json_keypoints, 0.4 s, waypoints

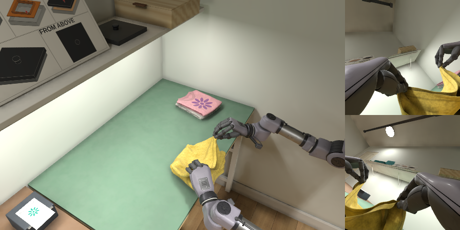R 615 -100 125, 69 60 -40, 30 26 92, 0, tips 14 39 125, 21 50 125, 5 50 127, -11 47 121, -28 49 109. L 613 102 124, 68 -61 -40, -29 27 -92, 0, tips 13 -43 125, 21 -49 125, 5 -52 127, -11 -47 122, -28 -48 110. Base. Camera 326 779 938, 40 -68 -61, -86 -51 1
{"right": {"points": [531.4, -171.7, 173.0, 611.7, -102.2, 116.2, 617.7, -97.1, 134.5], "thumb": [14.3, 39.3, 125.1], "index": [20.6, 49.7, 125.4], "middle": [5.0, 50.3, 127.0], "ring": [-10.7, 46.8, 121.3], "little": [-28.4, 48.7, 109.5]}, "left": {"points": [530.5, 175.8, 171.6, 609.7, 105.1, 114.9, 615.6, 99.7, 133.2], "thumb": [13.2, -43.3, 124.9], "index": [20.5, -48.8, 125.1], "middle": [5.0, -52.0, 126.8], "ring": [-10.8, -47.2, 121.6], "little": [-28.4, -48.5, 109.7]}, "base": [0.0, 0.0, 0.000]}

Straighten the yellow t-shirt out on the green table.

{"right": {"points": [604.8, -172.9, 239.0, 666.4, -118.3, 151.1, 676.5, -109.5, 166.0], "thumb": [18.7, 72.1, 109.5], "index": [18.7, 32.2, 117.9], "middle": [5.0, 38.4, 119.9], "ring": [-10.3, 46.7, 121.2], "little": [-28.4, 48.6, 109.5]}, "left": {"points": [606.2, 167.0, 238.5, 666.9, 111.6, 150.5, 676.8, 102.6, 165.3], "thumb": [19.5, -76.0, 108.8], "index": [19.6, -32.5, 117.3], "middle": [5.0, -39.6, 120.2], "ring": [-11.3, -47.7, 121.5], "little": [-28.6, -48.4, 109.7]}, "base": [-0.1, 0.0, 0.000]}
